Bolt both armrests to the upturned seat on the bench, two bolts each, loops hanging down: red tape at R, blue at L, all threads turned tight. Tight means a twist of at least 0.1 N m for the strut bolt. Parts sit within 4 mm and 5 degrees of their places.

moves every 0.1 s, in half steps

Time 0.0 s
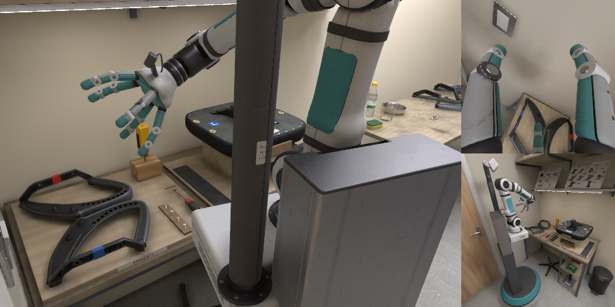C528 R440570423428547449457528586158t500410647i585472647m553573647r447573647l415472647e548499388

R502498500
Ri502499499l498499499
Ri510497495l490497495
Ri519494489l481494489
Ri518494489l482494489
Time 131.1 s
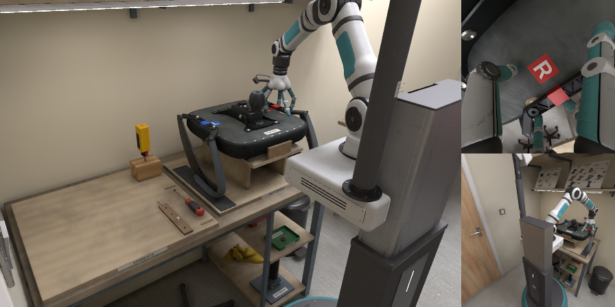C528 R553632615498600499581502559101t500442647i612463630m534547646r465549647l388464630e581520530

hold
hold
Rr501497500
Rr501498500
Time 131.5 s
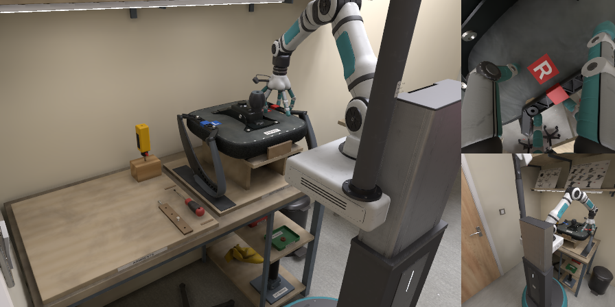C528 R553632615498600499581503559099t500442647i612464630m534547646r466546647l388464630e581520530

hold
Rr500501500
hold
Rr499502500
R500498498
R496498499498500500500
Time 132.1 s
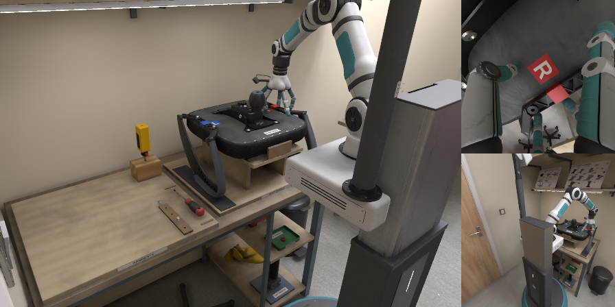C528 R553632615498600499581503559099t500442647i612464630m534547646r466546647l388464630e581520530

R492498498
R492498498
R495496497
R495498497
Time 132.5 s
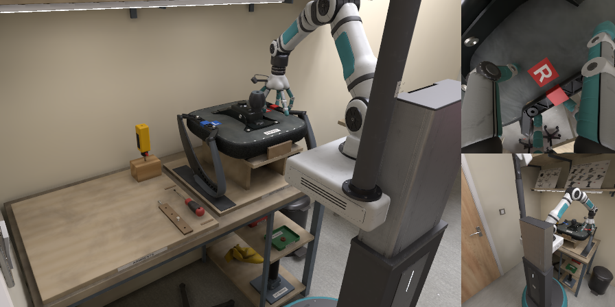C528 R551632614498600498581503559101t500442647i612464630m534547646r465548647l388464630e580521530

R495498497r501499500
hold
hold
R504496501
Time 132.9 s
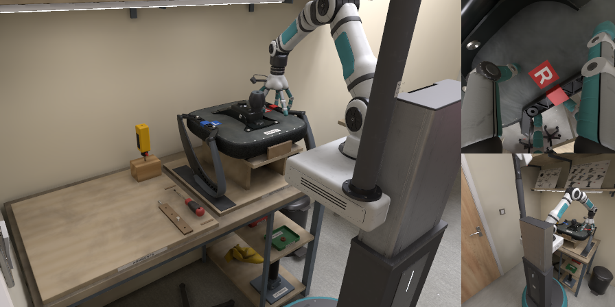C528 R550632614498600498581503559101t500442647i612464630m534547646r466548647l388464630e580521530

R506490501
R510474502
R514458503
R524444501
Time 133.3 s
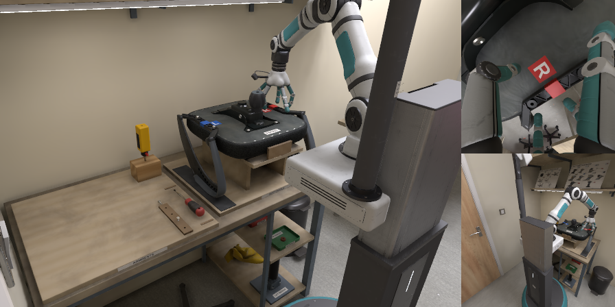C528 R552627615498600498581503559100t500442647i612464630m534547646r466547647l388464630e581519529

R531440498
R529452498
R521470498
R511486498
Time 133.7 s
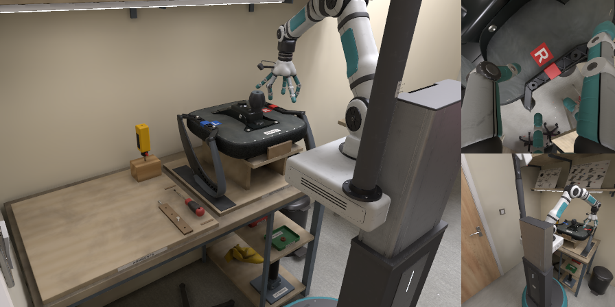C528 R557618615498600498581503559100t500442647i612464630m534547646r466547647l388464630e584516525

R504494499
hold
hold
hold
R506478491500492500500t500502500i501500499m499498500r501498500l499500499
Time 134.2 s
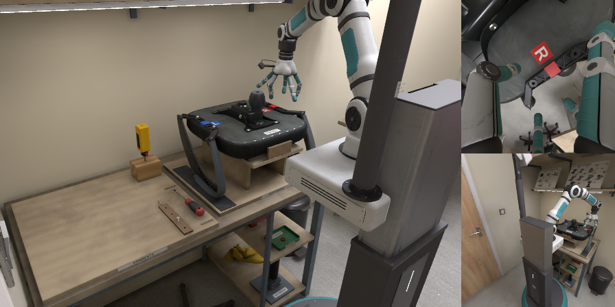C528 R558617615498600498581503559100t500442647i612464630m534547646r466547647l388464630e584516525

R509454484502482500500t500506500m497496500r503495500
R512428470502468498500t500509500m495493500r505493500
R513416458502456498500t500511500m493491500r506491500
R507420446502444498500t500511500m493490500r507491500
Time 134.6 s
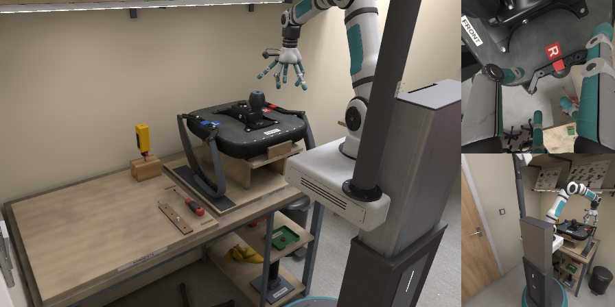C528 R560601608499600500562501579082t500452647i611464631m529540647r471540647l389464631e587510516

R498432438502436498500t500511500m493491500r507490500
R485454434500432498500t500511500m493491500r507490500
R471474431498432500500t500511500m493490500r507490500
R457486430498432500500t500512500m493490500r507490500
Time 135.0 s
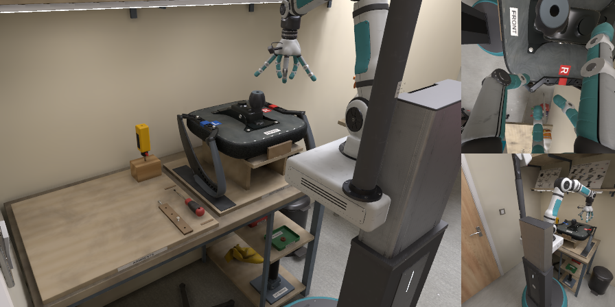C528 R555593593500600500515500599054t500465647i611464631m521529647r479528647l389464631e588503502

R447488428500432500500t500512500m493490500r507490500
R438490426500432500500t500512500m493490500r508490500
R429494426498432500500t500511500m493490500r507490500
R421496427498432500500t500505498m497496498r503496498l498499498
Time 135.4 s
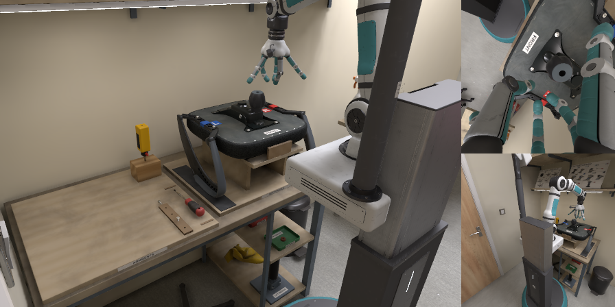C528 R540591578501600500464500593027t500479647i611464631m513518647r487517647l389464631e588501493

R415498426498434502500t500515492i499500500m492489493r508489493l501500500
R411500425500434502500t500502500i502499498m498498500r502498500l498499498
R410502422500432502500t500505498i502499498m497496498r503496498l498499498
R407506418498432502500t500510494i501500499m493491495r507491494l499500499
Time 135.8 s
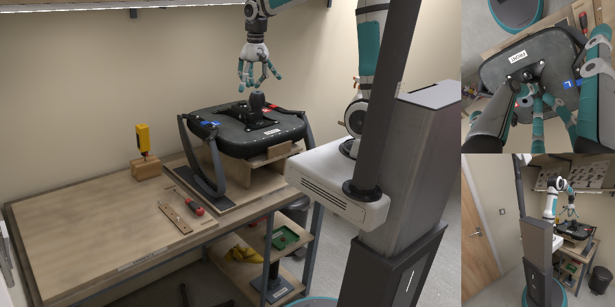C528 R523592563500600500427500568016t500485644i610464632m510513645r491513645l390464632e586500488

R405510417498434502500t500497503i503499497m501502502r499502502l497499497
R405512417500436502500t500498501m500501501r500500501l498499498
R405514415500438502500t500504498i501500499m496496498r504496498l499500499
R405518415498440502500t500495502i504499496m502503502r498503502l496499496
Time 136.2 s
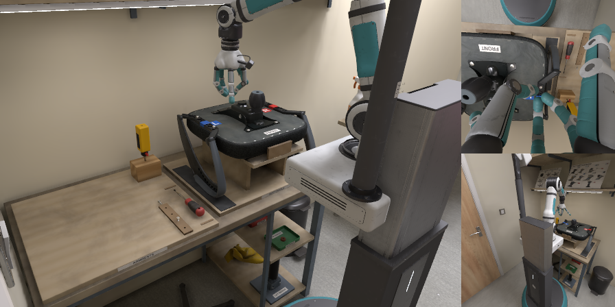C528 R498595543501600500402501520006t500490642i609465633m507510643r493509643l391464632e579501488

R405520417498440502500
R407526418500442502500i504499496l496499496
R409534416500444502500i502499498
R417546418500448502500i502499498l498499498
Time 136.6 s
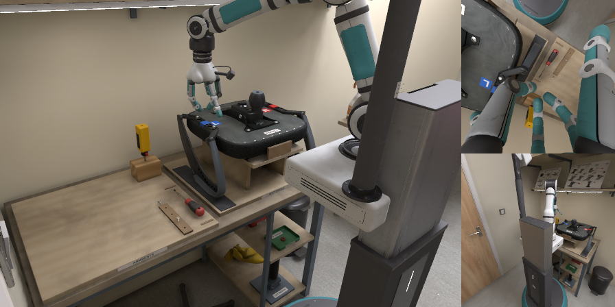C528 R477602525501600500403501476019t500482646i609465633m510514646r490514646l390465632e567505487

R424562421500454502500
R435578428500462502500i504499496
R446592434500468502500l496499496
R461606443498476502500
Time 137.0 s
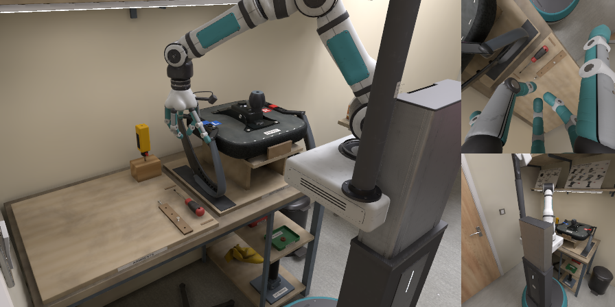C528 R463620509501600500413501450019t500482646i609465633m510514646r490514646l390464632e553512486

R474614450498484502500i502499498
R484620458500490502500
R493622464500494502500l498499497
R496624469500496502500i504499496
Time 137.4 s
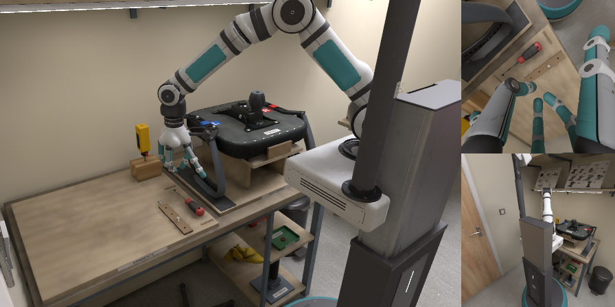C528 R459647500501600500418501443019t500482646i608465633m510514646r490514646l390465632e540521485

R495624473500496502500
R497610477l498499498
R500592482500498502500l498499498
R500570488
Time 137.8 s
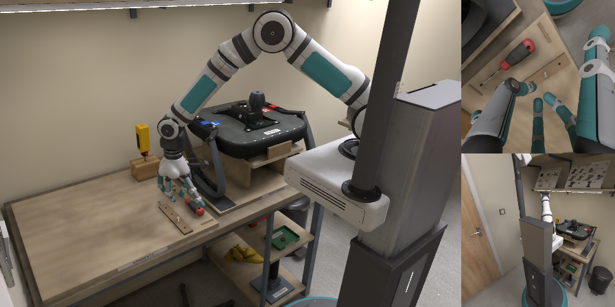C528 R458670496501600500419500441019t500482646i608465633m510514646r490514646l392465633e529533485

R501552494
R502534498l496499496
R502520498
R502508498l497499498
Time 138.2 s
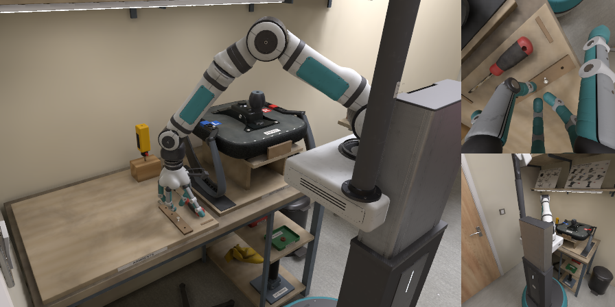C528 R457677495500600500419500442019t500482646i608465633m510514646r490514646l392465633e525538485

hold
Rl496499496
Rl497499497
hold
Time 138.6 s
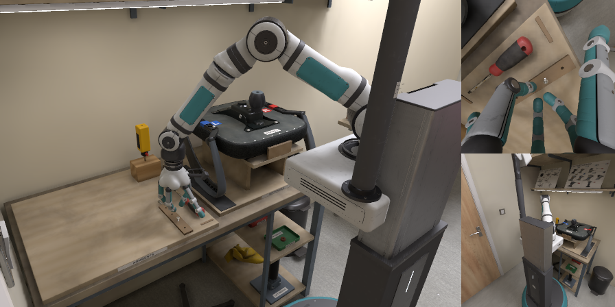C528 R457678495500600500419500442019t500482646i608465633m510514646r490514646l388464630e525539485

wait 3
R502496500
hold
hold
R504498501
hold
R502500498
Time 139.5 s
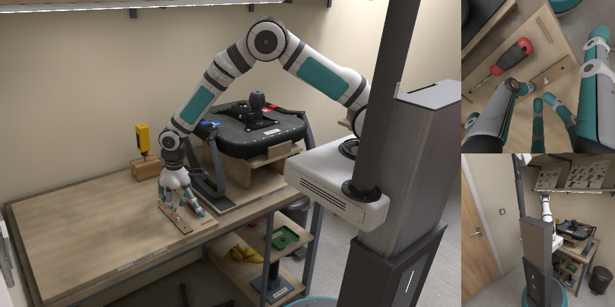C528 R457678495500600500419500442019t500482646i608465633m510514646r490514646l388464630e525538485

R504506493
R507514487
R510524482502500500500
R510530482
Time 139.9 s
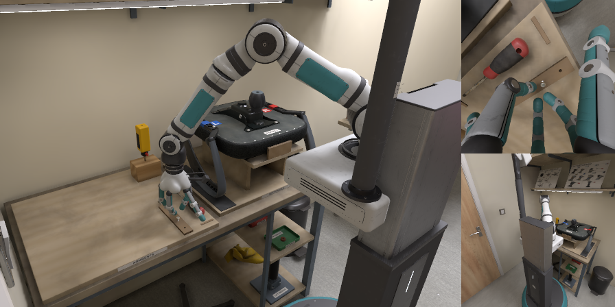C528 R458680493500600500419500442019t500482646i608465633m510514646r490514646l388464629e523540484

R507528487
R506522493
R505514497
R502508498
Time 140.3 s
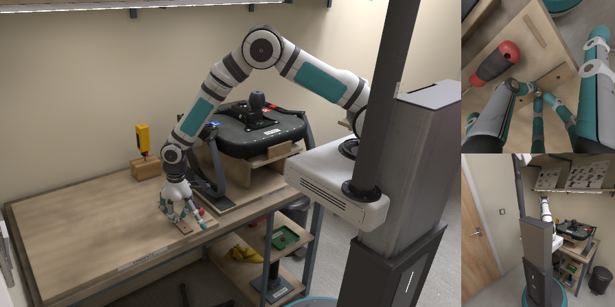C528 R459687491500600500419500442019t500482646i608465633m510514646r490514646l388464629e522543483

hold
hold
hold
Rt500503500m498498500r502498500
Rt500504500m497496500r503496500
